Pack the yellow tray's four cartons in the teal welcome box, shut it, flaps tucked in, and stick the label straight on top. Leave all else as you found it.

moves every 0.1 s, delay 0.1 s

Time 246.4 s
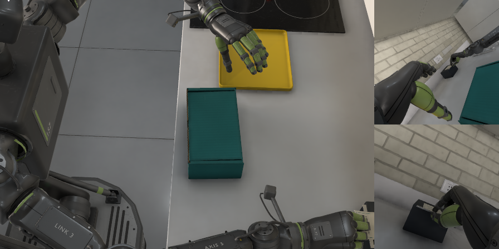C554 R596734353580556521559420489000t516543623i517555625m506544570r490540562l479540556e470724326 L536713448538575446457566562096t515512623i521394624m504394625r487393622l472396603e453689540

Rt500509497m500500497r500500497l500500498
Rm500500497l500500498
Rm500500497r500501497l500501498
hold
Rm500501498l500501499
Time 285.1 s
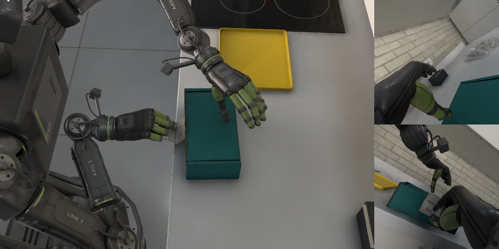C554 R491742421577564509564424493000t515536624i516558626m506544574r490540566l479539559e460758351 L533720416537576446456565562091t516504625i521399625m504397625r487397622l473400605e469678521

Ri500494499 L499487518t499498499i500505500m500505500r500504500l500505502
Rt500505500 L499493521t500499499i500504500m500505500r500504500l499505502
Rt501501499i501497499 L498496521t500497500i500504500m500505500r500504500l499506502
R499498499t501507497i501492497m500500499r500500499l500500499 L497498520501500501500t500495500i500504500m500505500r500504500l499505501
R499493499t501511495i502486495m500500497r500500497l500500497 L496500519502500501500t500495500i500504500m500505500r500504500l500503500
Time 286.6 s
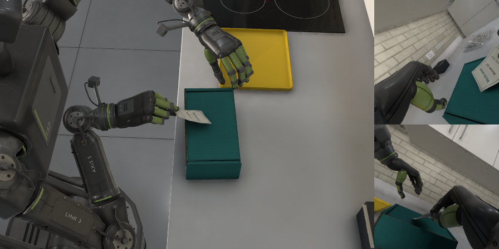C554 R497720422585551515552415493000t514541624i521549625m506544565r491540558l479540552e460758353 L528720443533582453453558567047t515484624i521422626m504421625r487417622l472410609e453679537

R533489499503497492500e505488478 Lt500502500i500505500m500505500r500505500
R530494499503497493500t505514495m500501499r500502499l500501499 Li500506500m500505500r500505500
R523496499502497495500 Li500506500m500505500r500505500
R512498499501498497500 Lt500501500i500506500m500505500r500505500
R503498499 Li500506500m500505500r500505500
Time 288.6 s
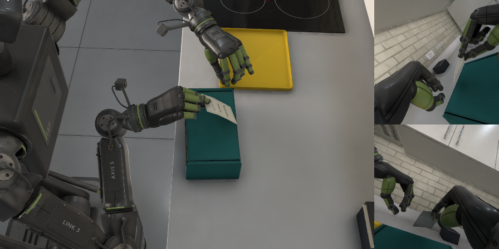C554 R513715422589539522542410491000t514541624i517551625m506545563r490542556l478542551e462754345 L528720443533582453453558567007t516473623i521453624m504449625r488449621l472413609e453679537

Lt500496500l500505500
Lt500493500l500505500
R499500499501501500500 L499498498t500493500l500505500
R498505499505505500500 L498499493l500505500
R497510499508509500500 L498501487t500494500l500505500
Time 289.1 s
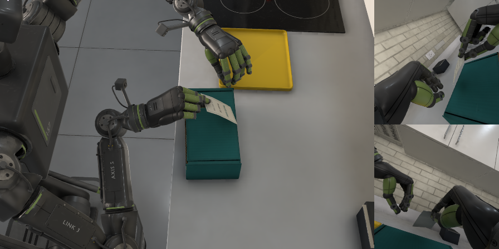C554 R513716422590539521542410489000t514541624i517551625m506545563r490542556l478542551e461756347 L528720443533582453453558567001t515466625i521450625m504450625r488449621l472420609e454678536

R497513499510511500500 L497502484t500494500l500505500
R496513499510511500500e492513521 L497501484t500494500l500505500
R494514499507508500500e493510514 L497501484t500495500l501505500
R492514499504505500500e492509507 L497502484t501489496i499506498m500502499l501516500
R492515499e492508502 L497502484t502481492i498511496m500505498l500519500
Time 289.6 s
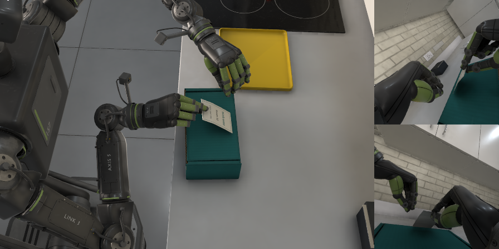C554 R511723421592537511538413469000t514541624i517551625m506545563r490542556l478542551e456763355 L528721435533582453453558567000t515460625i522449626m504450625r488449621l472429609e458675531

R492513499e492506498 L497502484t501490496i499507498m500502499
R493512499i502487495e493505497 L497503484t501498499i500503499m500500499
R494510499 L497503484t501500499i500503499m500499500
R496507499 L497504484i500502499m501500500
L497503486t501496498m500501500
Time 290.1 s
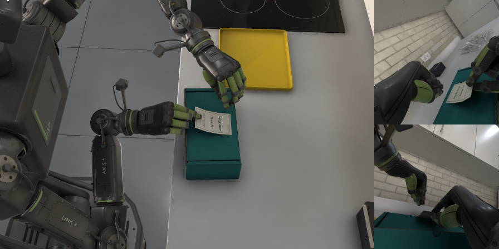C554 R508730421592537510538413468000t514541624i517550625m506545563r490542556l478542551e453765354 L527723427533582453453558567000t514460624i521451625m504450625r488449621l472447609e463673526

L497502491m500501500
Lt501495499
Li500499500
L499498499500499499500
hold
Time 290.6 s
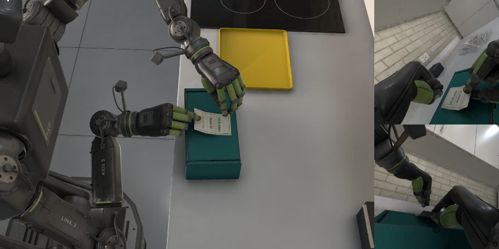C554 R508731421592537510538413468000t514541624i517550625m506545563r490542556l478542551e452765354 L526725424533582453453558567000t514461624i521452625m504451625r488449621l472447609e464673524

Lt501496498
hold
hold
R501493500 Li500498500
R504488500501499500500 L498500499
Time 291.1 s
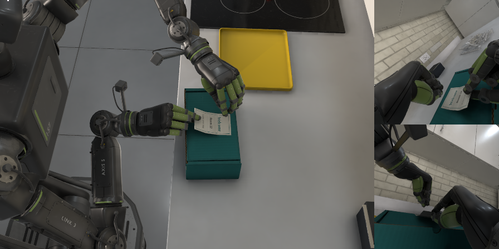C554 R508730421592537510538413468000t514541624i517550625m506545563r490542556l478542551e453765354 L526724423534582453453558567000t514461624i521452625m504451625r488449621l472447609e464672524

R504488500501497500500 L497501498
R503492500500496500500 L497502497i501498500
R500498499 L497502496
R496504499 L496504496t500496499
R493509500 L496506497e503501498
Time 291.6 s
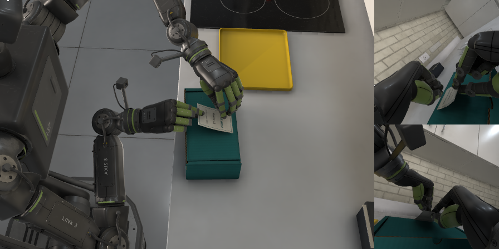C554 R509727422592537514540414469000t514541624i517550625m506545563r490542556l478542551e454764353 L525726422534582453453558567000t514461624i522452625m504451625r488449621l472447609e465673523

R493510499 L496508498e503502498
R496507499
R498502499
L499499499
hold
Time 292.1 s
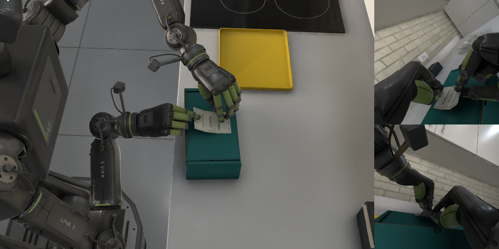C554 R507731422592537514539413469000t514541624i517550625m506545563r490542556l478542551e452766352 L524729422534582453453558567000t514461624i522452625m504451625r488449621l472447609e466673523

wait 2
L500500499
L502501499
L502503498
L502503498
L502502498
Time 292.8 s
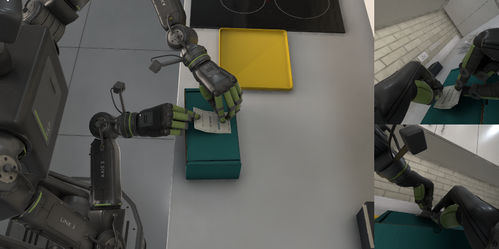C554 R507731422592537514540413469000t514541624i517550625m506545563r490542556l478542551e452766352 L525730422534582453453558567000t514461624i522452625m504451625r488449621l472447609e467675522

L500501498
L499501499
L499501499
L499501500
L499501499
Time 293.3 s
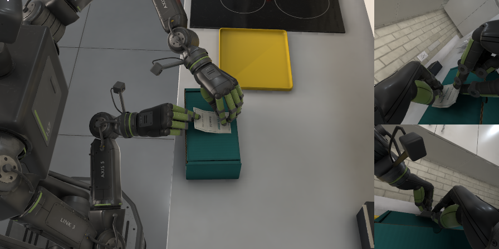C554 R507730422592537514539413469000t514541624i517550625m506545563r490542556l478542551e452766352 L526731422534582453453558567000t514461624i522452625m504451625r488449621l472447609e467676522

L499501499
L499502499
L499502499
L499499499t502488495i500503498m500502498
Lt503476489i499510495m500506497
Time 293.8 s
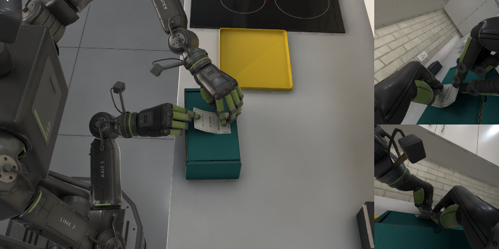C554 R507730422592537514539413469000t514541624i517550625m506545563r490542556l478542551e452766352 L526732422534581453453558567000t514460623i522452625m504451625r488449621l472447609e467677522

Lt505469483i498514492m501508496
Lt505471483i498512493
Lt505474485
Lt506476485m499509495
Lt505481489i505512495m499508496
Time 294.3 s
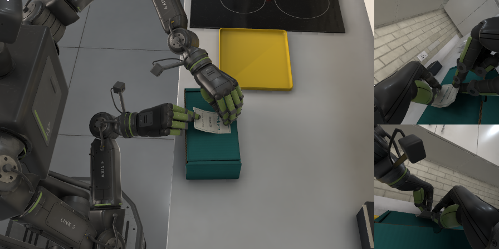C554 R507731422592537514539413469000t514541624i517550625m506545563r490542556l478542551e452766352 L526732422534582453453558567000t511454621i517450625m505449626r488449621l472447609e468676522

L499500499t504489493i505507497m499505497
Lt503498498i504501500m501502499
L499500500t500508502i499493503m501500500
Li500494503
L497495499
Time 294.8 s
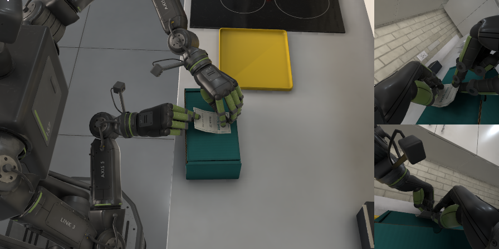C554 R507730422592537514539413469000t514541624i517550625m506545563r490542556l478542551e452766352 L526732422534582453453558567000t513456620i523449626m504449626r488449621l472447609e468677523

L494492499t500496499i499504498m500502499
L490494499t502482492i498512494m500506497
L488498499t504472485i497517491m501509495
L491501499t503479489i498511494m501507496
L495504499t502489495i500506498m501506497
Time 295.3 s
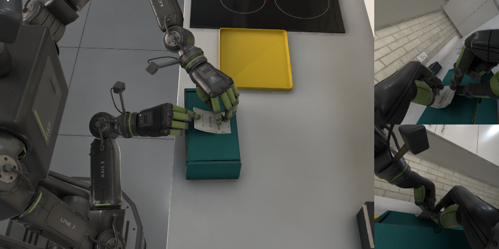C554 R507730422592537514539413469000t514541624i517550625m506545563r490542556l478542551e452766352 L522731422534581453453558567000t512453619i520452624m504449626r488449621l472447609e466674523

L498504499t501498499i500501500m500504498
L498502499t499507502i498494503m500502499
Lt499508502i499495502
L499500499
Lt500505502
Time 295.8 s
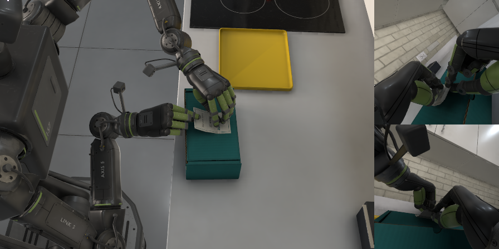C554 R507730422592537514539413469000t514541624i517550625m506545563r490542556l478542551e452766352 L521732422534582453453558567000t513456620i523450625m503449625r488449621l472447609e466675523

hold
Lt499508502i500499500m500500501
L499500499
L499502499t500506502i499500500
L499504500m500500499
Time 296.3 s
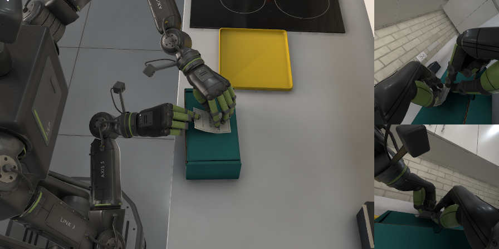C554 R507730422592537514539413469000t514541624i517550625m506545563r490542556l478542551e452766352 L521732421534581453453558567000t512461621i523448626m503449626r488449621l472447609e466676523

L499505500t501505502
Lt501505503
Lt502499500i499506498m501503499
Lt503487494i498513494m501507496
Lt505477488i498518491m501510495
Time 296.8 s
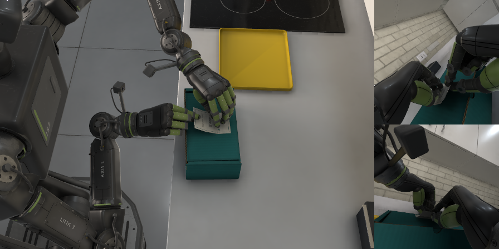C554 R507731422592537514539413469000t514541624i517550625m506545563r490542556l478542551e452766352 L521733422534581453453558567000t513458621i521450625m504450625r488449621l472447609e467676524

L499502498
L499502498t505482492i499514493r500504500l500504500
Rt505509497i501491496 L499504499t505487495i499512495m501507497
Rt501502499i500497499 Lt504492497i500509496m501505498
R500498499t500499500i500501500 Lt504497500i501507497m501504499
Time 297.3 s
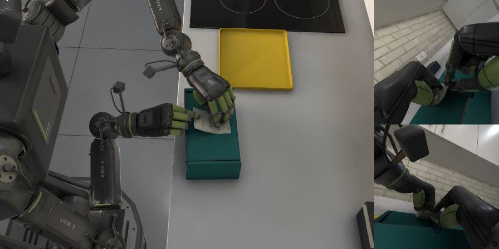C554 R507730422592537514539413469000t514540624i517550625m506545563r490542556l478542551e452765352 L521734422535581453453558566000t512456620i518450625m504451624r488452621l472450609e467677523

R500497498t501497500i500503500 L499504499t503503502i502505499m501502500
R501496498t501495500i499507500m500500501 Lt503505502i499502499
R501496498t501484500i498517500m500498504r500498503l500499501
R500496498t501482500i498514500m500499507r500498506l501498505 Lm500503499
R500497498t502484500i499509500m500500504l500499504
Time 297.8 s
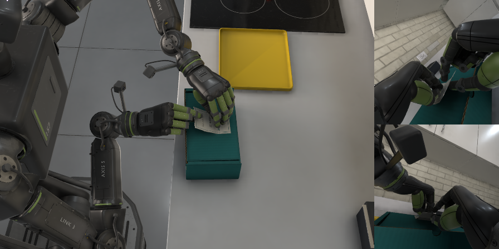C554 R508729421592537514539413469008t513530624i515562625m506543565r490541558l478541552e453765352 L521733422535581453453558566000t513456620i521450625m504450626r488453621l472451609e467677524

Rt503490500m500500502l500499502 Li500504499
R500498499m500500502r500500502l501498503
Rt503498500r500500502
Rt502501500m500500502r500500502
Rt502503500m500500502r500500502l500500501
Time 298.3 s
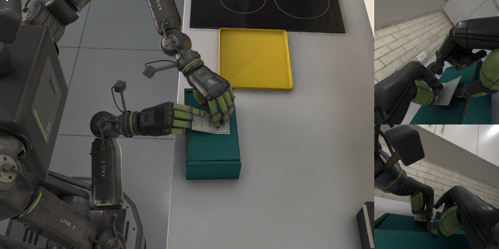C554 R508728421592537514539413469023t515517624i515568625m506543570r490540563l479538557e453765352 L521733422535581453453558566000t513457620i521450625m504450626r488453621l472451609e467677524

Rt501504500m500500502r500500502
Rt501504501m500500502r500500502l500501501
Rt501503501m500500502
Rt500503501m500500502l500501501
hold
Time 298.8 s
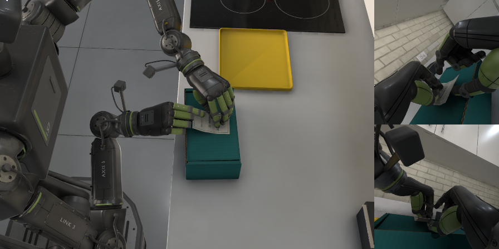C554 R508728421592537514539413469018t516523625i515568625m506543573r490540566l479539559e453765352 L521733422535581453453558566000t513457620i521450625m504450626r488453621l472451609e467677524

R500499498
R500499496
R500500495t499501499
Rt498501499
Rt497501499
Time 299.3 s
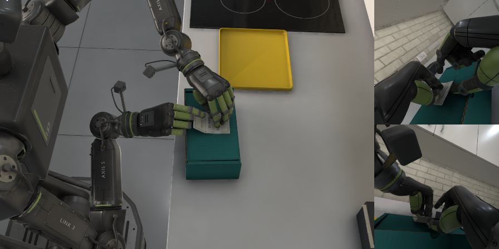C554 R508729420592537514540413469016t517524625i515568625m506543574r490540566l479539559e452765351 L521733422535581453453559566000t514457620i521450625m504451626r488453621l472451609e467677524

hold
Rt497501500
hold
R499499499t497501500
R497499499
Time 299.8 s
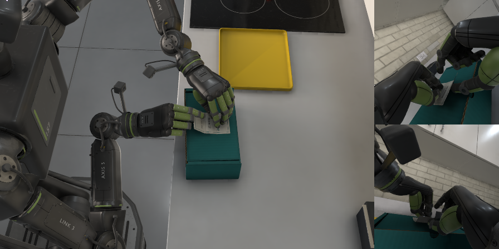C554 R508729420592537514539413469016t516524624i515568625m506543574r490540566l479539559e452765351 L521733422535581453453559566000t514457620i521450625m504451626r488453621l472451609e467677524

R496499499
R495499499
R494499499t501502500
R493499499
R493498499
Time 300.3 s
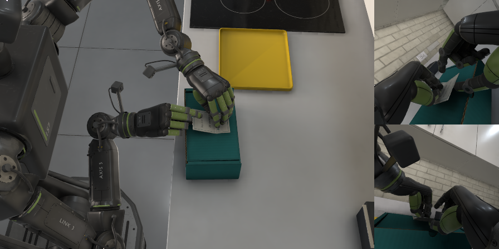C554 R506728420592537514539413469015t514526624i515568625m506543574r490540566l479539559e451766352 L521733422535581453453559566000t514457620i521450625m504451625r488453621l472451609e467677524

R492498499t501500500
R492498499
R491499499e500500501
R490498499
hold
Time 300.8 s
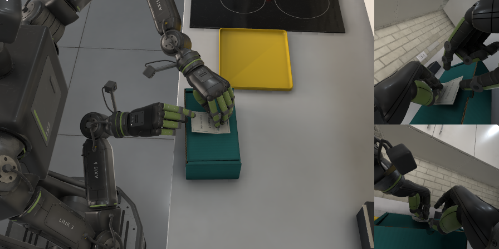C554 R501728420592537514539413469014t515526624i515568625m506543574r490540566l479539559e451766352 L521733422535581453453559566000t514457620i521450625m504451626r488453621l472451609e467677524

R498500499
hold
hold
R500499499
hold
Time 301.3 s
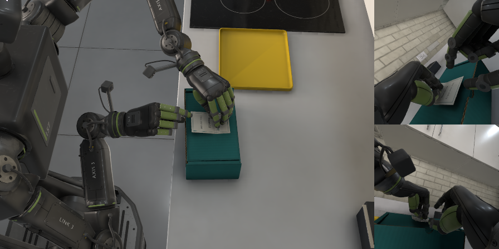C554 R500728420592537514539413469014t515526624i515568625m506543574r490540566l479539559e451767352 L521733422535581453453559566000t514457620i521450625m504451626r488453621l472451609e467677524

hold
R501499499
hold
hold
hold
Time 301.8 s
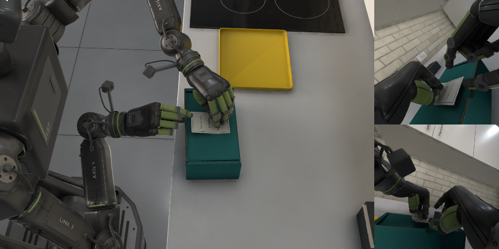C554 R501728420592537514539413469014t515526624i515568625m506543574r490540566l479539559e451766352 L521733422535581453453559566000t514457620i521450625m504451626r488453621l472451609e467677524

R489499499 L499500499
R479500499500500501500t500505500i500495500 L498496499
R478505500497499504500 L497493499t502502502m500501499r500496500l501496500
R482511500494498507500t500502500i500498500e495504500 L493491499t502499501i499504499
R488516500492497509500t501504499i501495499r500500499 L486493499t502497500i499504498m500501499l500497500
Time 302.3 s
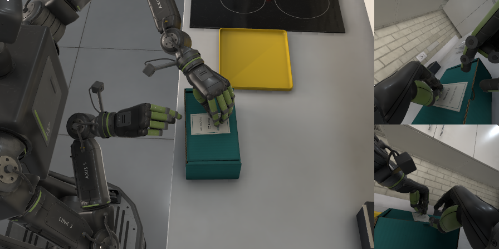C554 R493731420589543514545415474008t515530624i515564625m506543574r490540566l479539559e448769354 L520731422534582453453558567000t514459622i521450625m504451625r488450621l473448609e466674523

R494519501490496511500t500499500i500499500r499500500 L481498499t502496499i500505498
R497521501489496513500t500504499i500495499m500501500r500500499 L485503499t502494498i500505497m500502498
R498520501490496512500t501509497i501491497m500500497r500500497l500500497 L492507499t503493498e501501500
R502516501493497509500t500498500i500501500m500500501r501500500l501500500 L497508499t503492497i499505497m500502498e503503499
R506512500496498506500t499496501m500500501r500500501l500500501 L499508499t502500500i500500499m500501500e504505498
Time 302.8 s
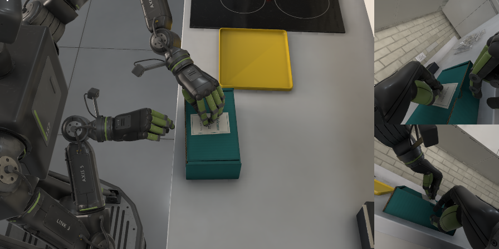C554 R491742421578562510563423492000t516536622i516557623m506543573r490540564l479539558e446770352 L514733422534581453453558567000t513458622i521453625m504451625r488449621l472447609e465673524

R509508500t499495502i499506502 L499506499t502504501i500499500m501500500e503505499
R510505499l500500501 L500504499t502500500i500502499m500502499
R507502499500500500500 L500500498t503491496i500507496m500505497
L499496498t503490495i500507496m500505497
L496494499t502492496i500504497m501504498
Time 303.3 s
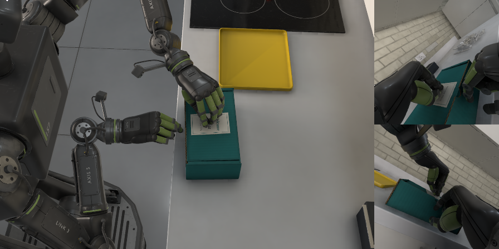C554 R495745421576564510565424494007t515531624i515562625m506544574r490540566l479539560e446769350 L514733422534582453453558567000t513458621i522454624m504451624r488449621l472447609e465673524

L493492499t501501500i500498500m501501500
L487494499t501505501i500495501m500499500
L482498499m500499500
L485502499t501503501
L492506499e502510504
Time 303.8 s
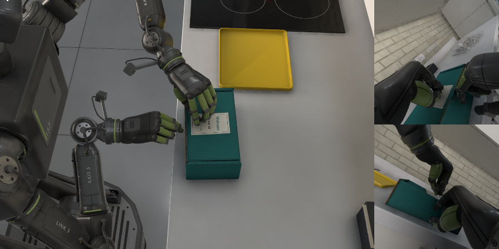C554 R495745421576564510565424494007t515531624i515562625m506544574r490540566l479539560e446769350 L508732421534581453453558567000t513463622i522453624m504451625r488449621l472447609e463671524

L497508499t502489496i500503498m500503498e503512506
L499507500t504477490i499509495m500507497e503511503
L500505499t504478490i499510495
Lt503484492i498506496m501506497
L500498499t503490496i497504498m501508498r500504500l500504500
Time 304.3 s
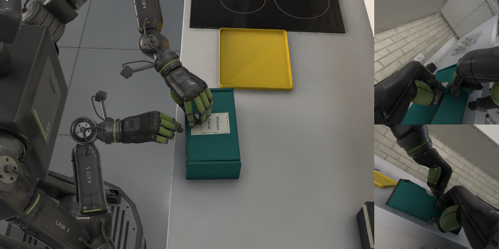C554 R495745421576564510565424494007t515531624i515562625m506544574r490540566l479539560e446769350 L508734422534581453453558567000t514454619i524457623m504451624r488449621l472447609e464675526

L500492499t502496499i497502499m501507498
L501481499t501500501i497500500m501502499r500499500l500501500
L504473498t502498500l500496500
L510478495499500499500t501511505i500491503m500488503r499488503l498487502
L516486492497501498500t501535507i502465505m499468505r499466505l496466501
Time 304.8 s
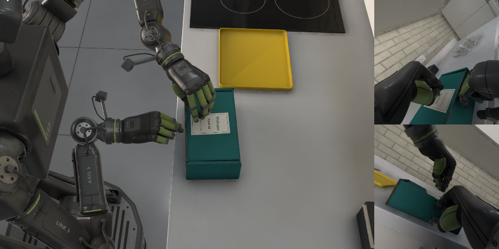C554 R495745421576564510565424494007t515531624i515562625m506544574r490540566l479539560e446769350 L510725421534581453453558566000t513456621i522451625m504448626r487447622l471445610e461669525

L520491491496501498500t499554503i501447500m500450501r499454502l499457496
L521491491496500498500t501542498i500459497r501458497l502464492
L519492491497500498500t502524496i497476495
L517493492497500498500i498488497m500490497r501490497l502492495
L513496494m500494498
